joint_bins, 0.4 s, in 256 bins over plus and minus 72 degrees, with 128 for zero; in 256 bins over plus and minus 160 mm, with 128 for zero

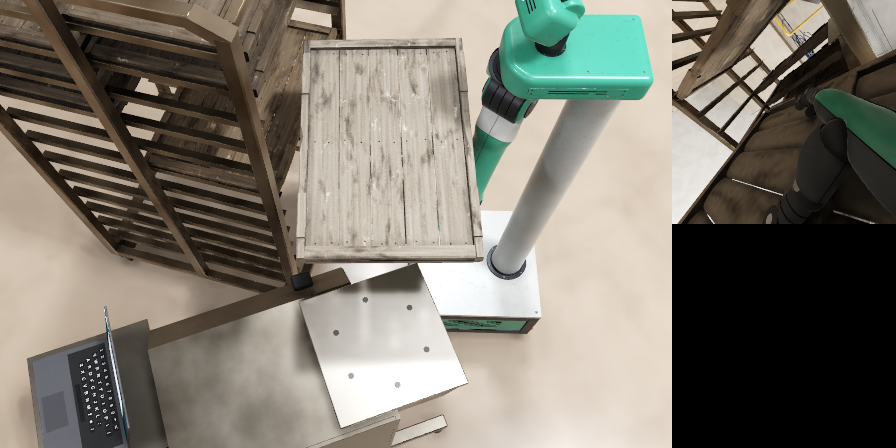R joints -53 10 130 -116 -97 -66, 393 52 1306, -16 -95 26, 98 -18 -5, 119, tips 22 -44 130, 30 160 130, 5 161 131. Camera 434 1003 2758, 5 -43 -90, -100 -4 -4

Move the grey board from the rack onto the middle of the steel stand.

109 140 116 122 123 127 254 128 128 128 128 128 128 128 128 128
